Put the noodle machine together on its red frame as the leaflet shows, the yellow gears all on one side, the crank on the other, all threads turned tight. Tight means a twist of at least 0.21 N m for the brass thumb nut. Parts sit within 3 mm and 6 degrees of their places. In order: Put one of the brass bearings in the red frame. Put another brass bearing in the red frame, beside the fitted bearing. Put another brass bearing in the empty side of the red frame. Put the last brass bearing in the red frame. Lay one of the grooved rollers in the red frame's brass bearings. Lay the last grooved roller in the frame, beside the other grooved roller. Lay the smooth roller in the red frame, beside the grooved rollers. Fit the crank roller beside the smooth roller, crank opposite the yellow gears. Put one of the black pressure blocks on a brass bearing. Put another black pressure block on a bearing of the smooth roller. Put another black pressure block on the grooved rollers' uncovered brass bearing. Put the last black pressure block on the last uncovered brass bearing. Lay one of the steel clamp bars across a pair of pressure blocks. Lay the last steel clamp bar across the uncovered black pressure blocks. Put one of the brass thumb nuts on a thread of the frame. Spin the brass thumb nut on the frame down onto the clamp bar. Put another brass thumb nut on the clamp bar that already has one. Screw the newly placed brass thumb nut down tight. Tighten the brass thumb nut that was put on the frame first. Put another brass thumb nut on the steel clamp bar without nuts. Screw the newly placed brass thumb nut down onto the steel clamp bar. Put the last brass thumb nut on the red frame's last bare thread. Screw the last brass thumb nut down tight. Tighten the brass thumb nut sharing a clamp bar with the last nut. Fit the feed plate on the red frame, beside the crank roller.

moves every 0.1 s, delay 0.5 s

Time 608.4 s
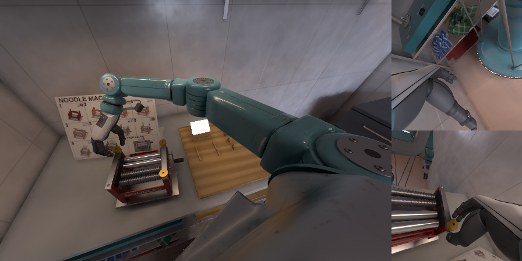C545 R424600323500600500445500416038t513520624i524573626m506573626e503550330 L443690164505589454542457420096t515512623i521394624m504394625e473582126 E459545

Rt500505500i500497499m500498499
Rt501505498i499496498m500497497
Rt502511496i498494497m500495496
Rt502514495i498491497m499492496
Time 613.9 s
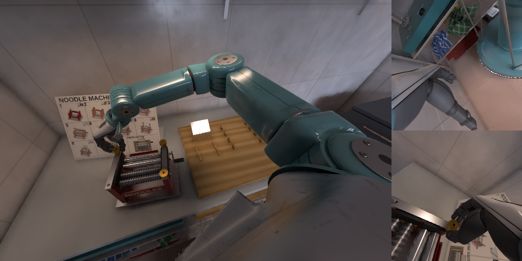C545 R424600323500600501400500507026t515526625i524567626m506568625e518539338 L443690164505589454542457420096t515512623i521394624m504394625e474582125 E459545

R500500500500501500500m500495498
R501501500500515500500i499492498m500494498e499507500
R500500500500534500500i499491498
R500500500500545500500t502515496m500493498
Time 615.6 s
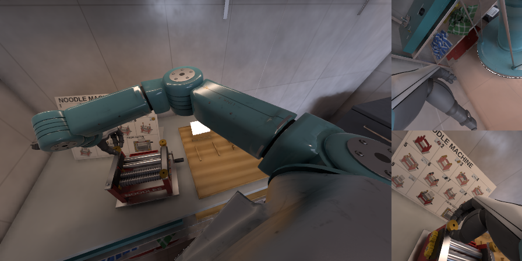C545 R425600323500600500512500599018t508530624i524562625m507563625e490543320 L443690164505589454542457421096t515512623i521394624m504394625e474582126 E459545

Rt500499500i500500499m501500500
R498500499t500499500i500501500m500501500
Rt501498500i500501500m500502500
Rt501498500i500502500m500502500
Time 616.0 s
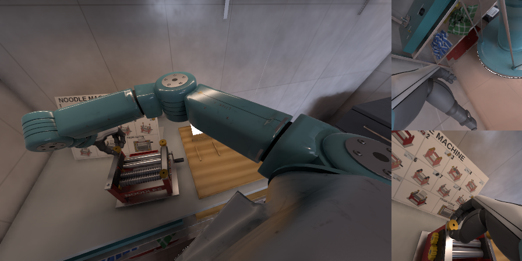C545 R425600323500600501524499597018t509530624i524562626m507563625e488544318 L443690164505589454542457421096t515512623i521394624m504394625e474582125 E459545

Rt501496500i500504500m500504500
Rt503494500i499508499m500507499
Rt504495501i499506500
Rt504498501m500502500
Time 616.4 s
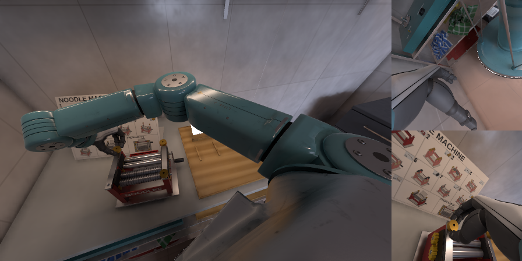C545 R425600323500600501524499597021t508528624i524564625m507565625e488544318 L443690164505589454542457421096t515512623i521394624m504394625e474582126 E459545

Rt503499500e500496500
R500498501t502500500
R500495501
R502490501t501500500
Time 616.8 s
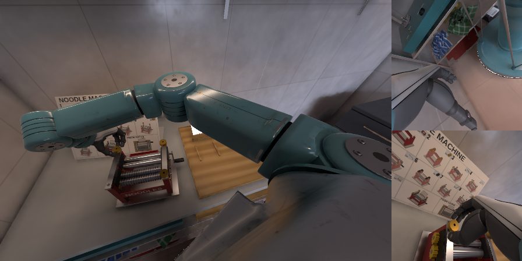C545 R424600323500600500524500597033t511523624i524570625m507571625e488544318 L443690164505589454542457420096t515512623i521394624m504394625e474582126 E459545

R504485501t501499500i500501500m499502500
R512480505500499500500t501498500i500502500e511481510
R521476509500497500500m500502500e519471516
R533476513500496500500e531465522
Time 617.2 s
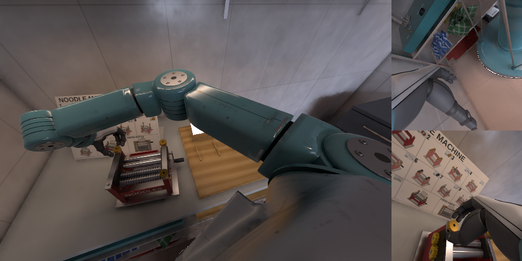C545 R424599323500600500524500597036t514522624i523572626m507572625e488542317 L443690164505589454542457420096t515512623i521394624m504394625e474582126 E459545

R541477516499496499500e540477527
R545478518499496499500
R546480519500496500500
R548485519500496500500
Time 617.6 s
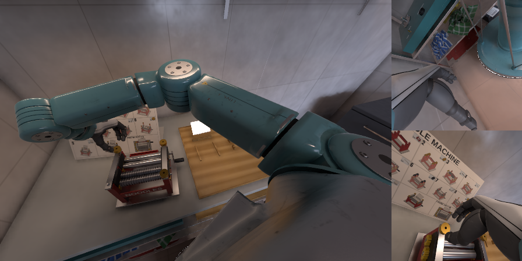C545 R427593324500600500524500597038t515521624i523573626m506573625e490538320 L443690164505589454542457420096t515512623i521394624m504394625e474582126 E459545

R548491519500496499500
R549500519499496499500e553498515
R549507519499496499500
R549512519500496499500
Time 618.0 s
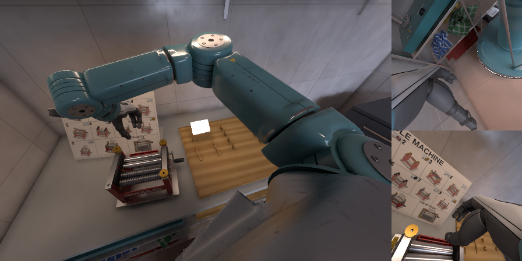C545 R445582331499600500517500599040t515520624i523574626m507574625e506528331 L443690164505589454542457420096t515512623i521394624m504394625e474582126 E459545

R549514519500497499500
R549515520500497499500
R549515520500497500500
R549516519500497500500
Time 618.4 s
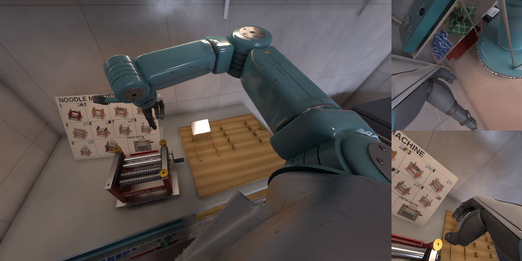C545 R466580339499600500511500599040t515520624i523574626m507574625e529526339 L443690164505589454542457420096t515512623i521394624m504394625e474582126 E459545

R549515519500497500500
R548515519500497500500
R549515519500497500500
R549515519500497499500
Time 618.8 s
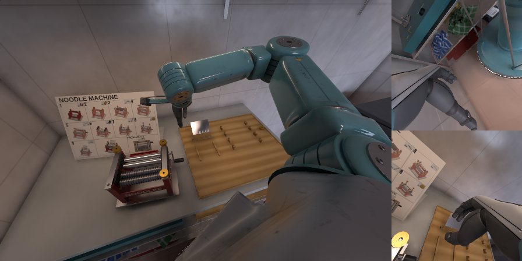C545 R485585347500600500506500600040t515520624i523574626m507574625e554531341 L443690164505589454542457420096t515512623i521394624m504394625e474582126 E459545

R549515519500497499500
R549515519500497500500
R549514520e536513461
R549514520500498500500e529513463
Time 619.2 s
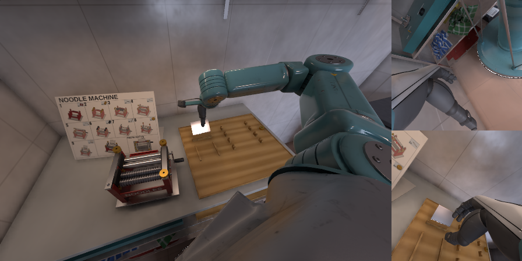C545 R508593356499600500501500600040t515520624i523574626m507574625e579538334 L443690164505589454542457420096t515512623i521394624m504394625e474582126 E459545

R548515519500497500500e523512466
R549515519e519509469
R550515519501498500500
R549515519
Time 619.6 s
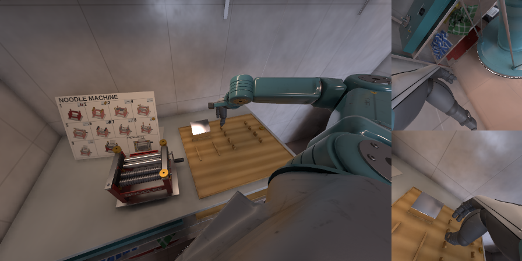C545 R530599364500600500496500600040t515520624i523574626m507574625e599544319 L443690164505589454542457420096t515512623i521394624m504394625e474582126 E459545

R549515519500498500500
R549515519e505502488
R549515519500499500500e504502492
R548516519501499500500e502501497
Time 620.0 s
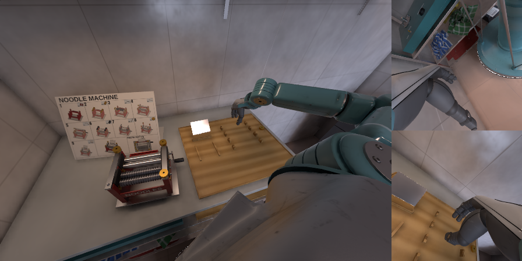C545 R551605373500600500493500600040t515520624i523574626m507574625e610549305 L443690164505589454542457420096t515512623i521394624m504394625e474582126 E459545

R547518519501499500500e499500502
R543518517500499499500e496502505
R537517515500499499500
R526513510
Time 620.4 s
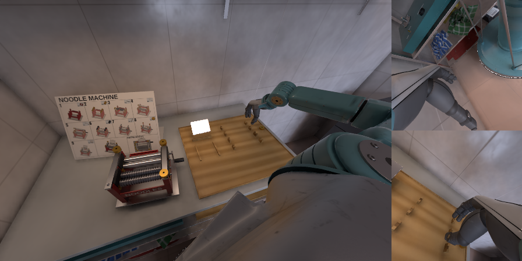C545 R569611380500600499490501600040t515520624i523574626m507574625e614550297 L443690164505589454542457420096t515512623i521394624m504394625e474582125 E459545

R516509506
R507505503
hold
hold
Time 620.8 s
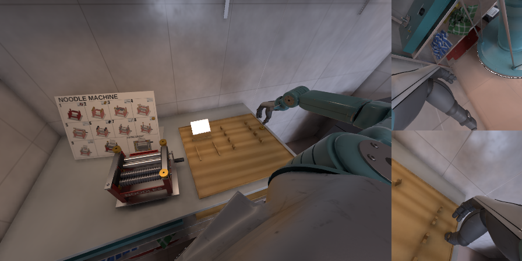C545 R591619388500600499488501599040t515520624i523574626m507574625e613550297 L443690164505589454542457420096t515512623i521394624m504394625e474582125 E459545

hold
R500504499
R500509499
R500517499
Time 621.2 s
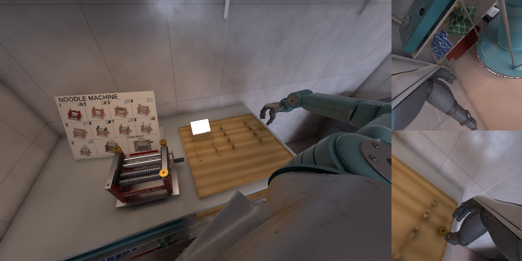C545 R597622391500600500488500599040t515520624i523574626m507574625e612551300 L443690164505589454542457421096t515512623i521394624m504394625e474582125 E459545

R500522499
R500522500501500500500
R500520500
R500514500
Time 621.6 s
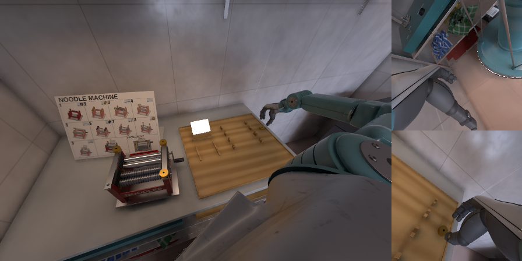C545 R597624391500600500488500599040t515520624i523574626m507574625e612551300 L443690164505589454542457420096t515512623i521394624m504394625e474582125 E459545

R500508500
hold
hold
hold
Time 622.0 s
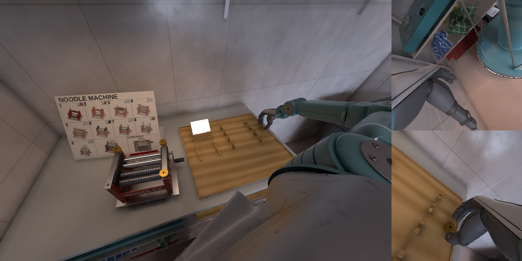C545 R597632390500600500488500599040t515520624i523574626m507574625e611551303 L443690164505589454542457421096t515512623i521394624m504394625e474582125 E459545

Rt500506500i500494500m500494500
Rt500512500i500488500m500489500
Rt500512500i500487500m500488500
Rt500511500i500491500m500488500
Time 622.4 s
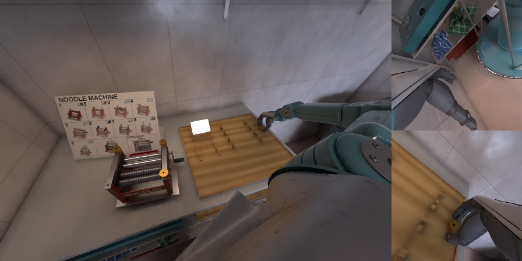C545 R597635390500600501488499599040t515520624i523574626m507574625e609551305 L443690164505589454542457420096t515512623i521394624m504394625e474582125 E459545

Rt500501499i500498499m500499499
Rt500506498i499497498m499499498
Rt501510496i499496498m499497497
Rt501510497
Rt501510498i499494499m500495499
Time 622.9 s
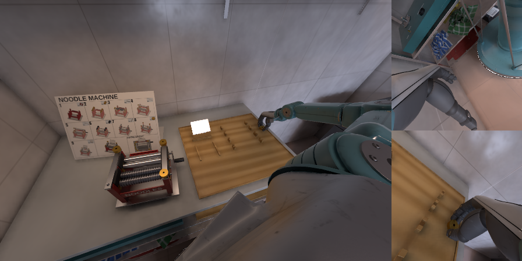C545 R597635390500600501488499599022t515528625i524565626m507565626e609551305 L443690164505589454542457420096t515512623i521394624m504394625e474582125 E459545

Rt501510498
hold
Rm500495498
Rt501511497
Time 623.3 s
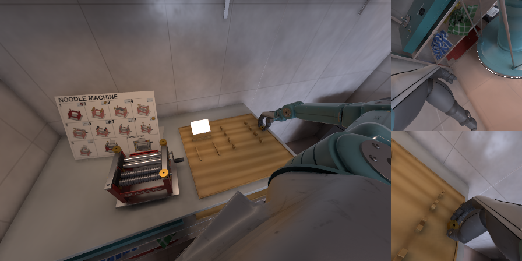C545 R597635390500600500488500599021t515529624i524564625m506564625e609551305 L443690164505589454542457421096t515512623i521394624m504394625e474582125 E459545

R500499500i499494498
R500497500
R499492499
R496485499500499500500
R489479497500497500500
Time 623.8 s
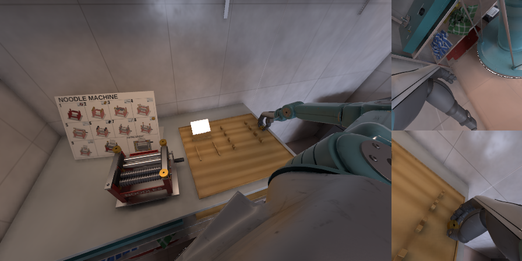C545 R597635390500600500488500599020t515529624i524563626m506564625e609551305 L443690164505589454542457420096t515512623i521394624m504394625e474582125 E459545

R480475495500494500500
R469475492499491500500
R459478489499488500500
R453480486500487500500
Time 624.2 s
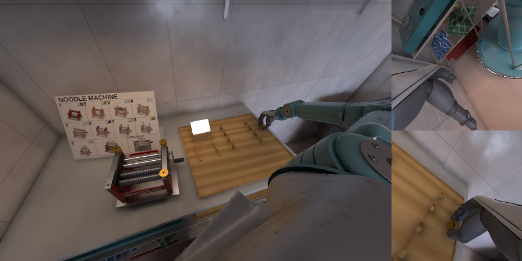C545 R597633390500600501488499599020t515529624i524563626m506564625e610551304 L443690164505589454542457421096t515512623i521394624m504394625e474582125 E459545

R451482485500486500500e502499498
R450484484500485501500e499501502
R450485484500485501500e498500505
R450486482499485500500e497499508
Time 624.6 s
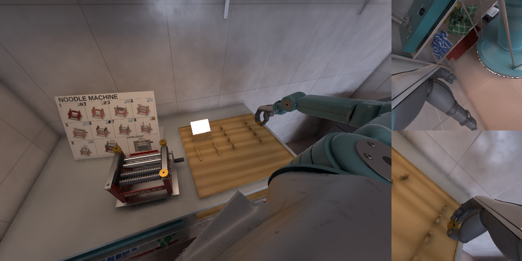C545 R587623388500600500478500597020t515529624i524563626m506564625e612549300 L443690164505589454542457420096t515512623i521394624m504394625e474582125 E459545

R450486481499485500500e496498510
R450486480500485501500e494498512
R451487479500485501500e492497515
R451487479499485500500e490497517
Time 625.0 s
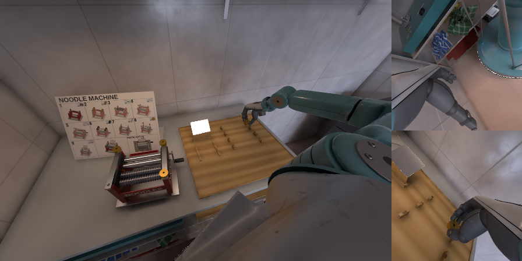C545 R565616381500600501458499591020t515529624i524563626m506564625e612549299 L443690164505589454542457421096t515512623i521394624m504394625e474582126 E459545

R452488478499485500500
R452488477500485501500
R452488475500485500500
R453487475500485500500
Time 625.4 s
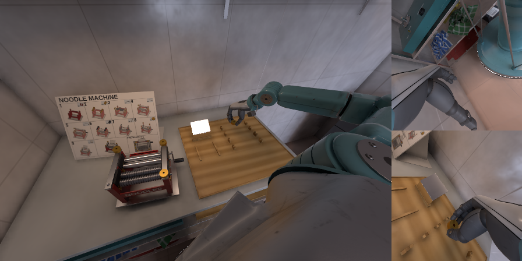C545 R544610373500600501439499579020t515529624i524563626m506564625e611548303 L443690164505589454542457421096t515512623i521394624m504394625e474582126 E459545

R453487474499484500500
R454487473499485501500
R454487472500485501500
R455487471500485500500
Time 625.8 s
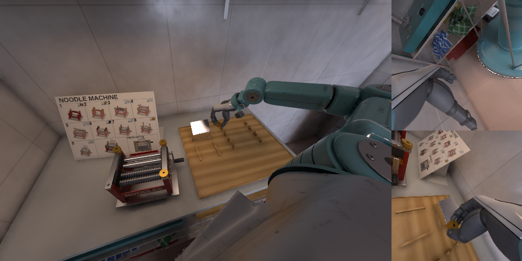C545 R523605363500600500423500563020t515529624i524563626m506564625e605547311 L443690164505589454542457421096t515512623i521394624m504394625e474582126 E459545

R456488470500485500500e467489525
R456488470500485501500
R457487469500484501500
R457489468499484500500
